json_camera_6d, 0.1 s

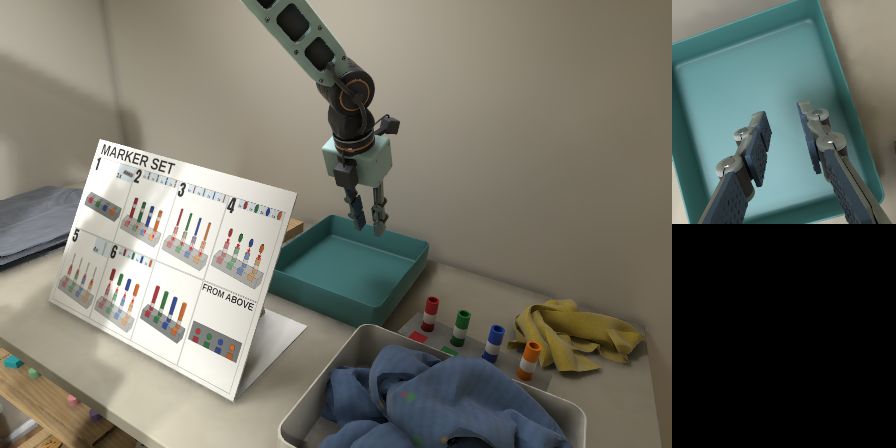R 62 -4 809, 18 68 71, 84 27 -46, 30. Base. Camera 494, 6 -90 -44
{"arm": {"position": [0.062, -0.004, 0.809], "rotation": [0.507, -0.684, 0.524, 0.843, 0.269, -0.465], "gripper": 0.030}, "base": [0.000, 0.000, 0.000]}

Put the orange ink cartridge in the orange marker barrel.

{"arm": {"position": [0.027, -0.021, 0.845], "rotation": [0.491, -0.682, 0.542, 0.857, 0.265, -0.442], "gripper": 0.030}, "base": [0.000, 0.000, 0.000]}
